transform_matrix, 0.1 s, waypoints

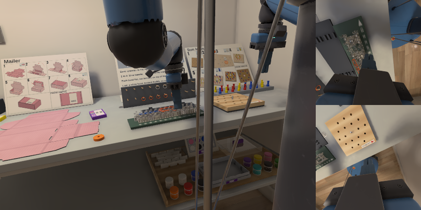R 434 -187 163, 14 0 -99, 0 -100 0, 2. L 406 127 57, -1 -7 -100, -99 16 0, 1. Base. Camera -223 172 250, 96 4 -28, 2 -100 -8
right matrix: 0.990 0.003 0.140 0.434 0.004 -1.000 -0.002 -0.187 0.140 0.002 -0.990 0.163; gripper: 0.002
left matrix: -0.157 -0.987 -0.012 0.406 -0.985 0.158 -0.067 0.127 0.068 0.001 -0.998 0.057; gripper: 0.001
base: 0.000 0.000 0.000

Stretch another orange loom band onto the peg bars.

right matrix: 0.990 0.003 0.141 0.435 0.004 -1.000 -0.002 -0.187 0.141 0.002 -0.990 0.163; gripper: 0.006
left matrix: -0.168 -0.985 -0.044 0.407 -0.959 0.174 -0.224 0.130 0.228 0.004 -0.974 0.058; gripper: 0.005
